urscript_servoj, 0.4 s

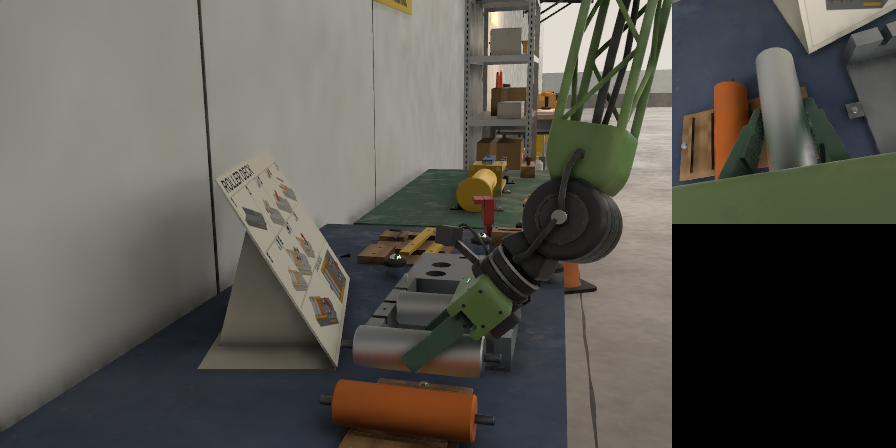R joints -9 48 115 -113 37 -23, 905 2 61, 54 -47 -70, -65 -76 0, 49. Torso joints 694. Base. Camera 1278 673 384, -37 -90 -21, -92 39 -3
servoj([-0.1604, 0.8311, 2.0061, -1.9692, 0.6389, -0.3964])
rq_move(136)
set_torso([0.694])
set_base([0.000, 0.000, 0.0000])

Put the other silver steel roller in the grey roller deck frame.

servoj([-0.0835, 0.7567, 2.1391, -2.1296, 0.6503, -0.3059])
rq_move(155)
set_base([0.000, 0.000, -0.0001])
